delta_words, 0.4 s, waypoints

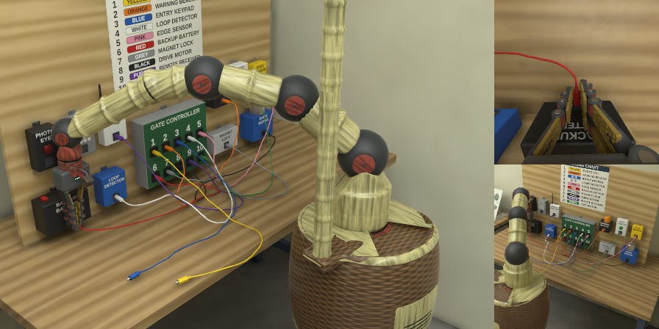R -492 898 1502, -5 100 4, -64 0 -77, 12. Base. Camera 1733, 0 43 90, 100 0 0

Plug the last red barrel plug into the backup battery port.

R left 10 up 2 away 8 tipaway 0 close 12 B500500500
